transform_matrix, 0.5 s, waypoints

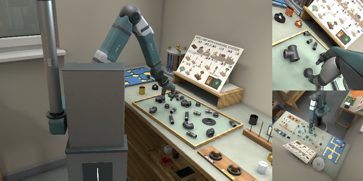R 295 -407 64, 0 1 -100, 47 -88 -1, 25, tips 15 19 124, 15 74 126, 7 44 74. Base. Camera -1052 -62 743, 91 -10 -41, -10 -99 3
matrix: 0.882 0.470 -0.002 0.295 0.470 -0.882 0.006 -0.407 0.001 -0.006 -1.000 0.064; gripper: 0.025; thumb: 0.015 0.019 0.124; index: 0.015 0.074 0.126; middle: 0.007 0.044 0.074
base: 0.000 0.000 0.000

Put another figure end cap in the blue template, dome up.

matrix: 0.877 0.480 -0.002 0.295 0.480 -0.877 0.005 -0.407 0.001 -0.005 -1.000 0.029
